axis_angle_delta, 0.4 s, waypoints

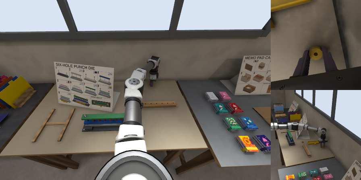R 924 -165 14, 0 0 -100, 100 -10 0, 29. Base. Camera 251 -3 613, 71 -2 -71, -3 -100 0

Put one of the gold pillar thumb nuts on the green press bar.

position: -2.7 1.5 3.3; rotation: 0.01 0.00 1.00 5.8; gripper: 0.0
base: 0.0 0.0 0.0
